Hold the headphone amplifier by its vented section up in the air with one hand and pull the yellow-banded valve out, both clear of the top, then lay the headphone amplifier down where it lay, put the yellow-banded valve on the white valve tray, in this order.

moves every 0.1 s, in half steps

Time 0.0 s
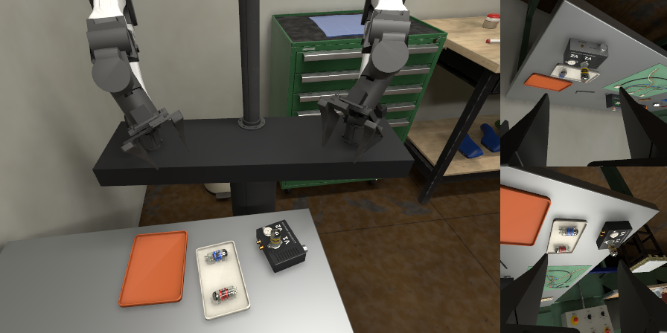C541 R457601367544582463584477549075 L548601370449575458569506427075

R500500500500500500475 L500500500500500500483
R508502497 L498504496502498504500
R517508491498500502500 L495510488509494509500
R533514484496500502500 L491520481515488515500
R545520479494500502500 L488528475521484521500
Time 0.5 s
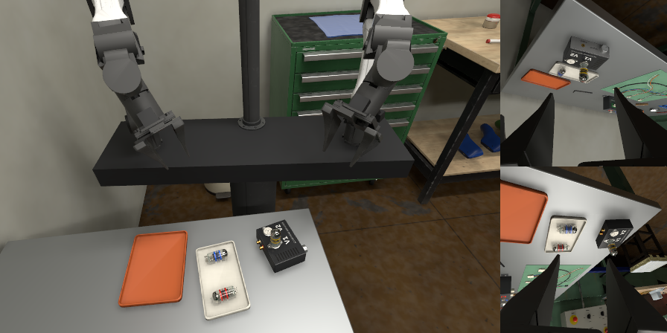C541 R462602365544581461584479550050 L547603367447575460572515432058

R553526477494500504500 L486532471524484525500
R555530476494500504500 L486534469524482526500
R555530476494500504500 L484536469524482526500
R555528476494500504500 L484536469526482528500
R555528476494500504500 L484536469526482528500
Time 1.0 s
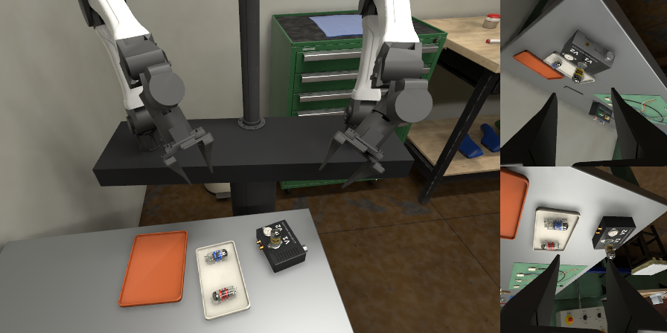C541 R475609359541581457584485551050 L543610359436569466574543449058

R556522472494500504500 L486536471526482526500
R560516468492500503500 L486536471526482526500
R562516466490500501500 L486536469526482528500
R560518470490500503500 L484534469526482528500
R560520470492500503500 L484534469526482526500
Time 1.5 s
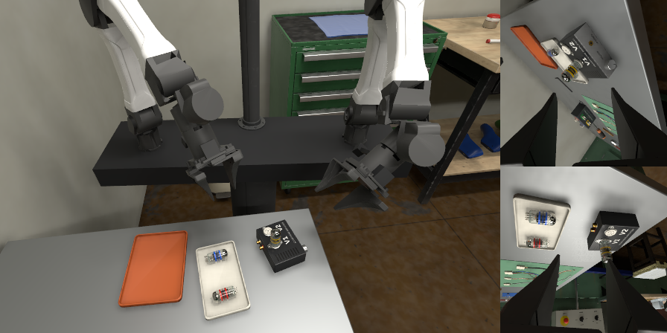C541 R487614353538580453585491552050 L539618351427561469568567471058

R562520470492500503500 L484532469526482526500
R562520468492500503500 L484530467524482528500
R560520470492500503500 L486528465524482528500
R560520472492500503500 L486528463524482526500
R562522472492500503500 L486528463524482526500
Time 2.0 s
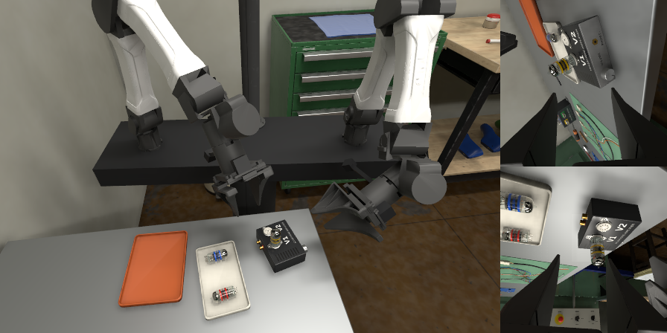C541 R499619347536578449585496553050 L536625344420552469556583495058

R562522470492500503500 L485528461522482527500
R554520472 L488524463520482525500
R545516479494500500500 L492520470517486521500
R533510486 L495512480511492515500
hold
